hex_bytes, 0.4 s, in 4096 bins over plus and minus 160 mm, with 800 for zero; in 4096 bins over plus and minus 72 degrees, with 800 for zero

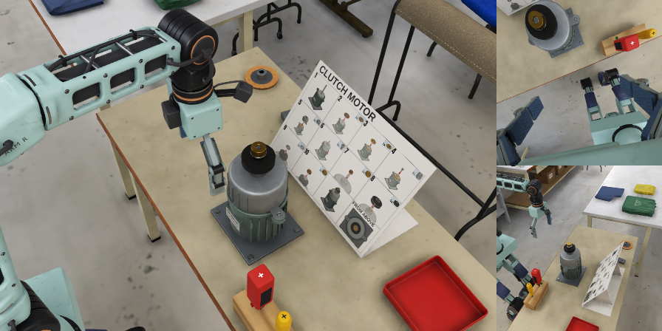R -86 732 583, 0 100 0, 43 0 -90, 138. Base. Camera 1130, 0 79 62, 100 0 0

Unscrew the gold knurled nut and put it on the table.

800800800800800800000956A7F899
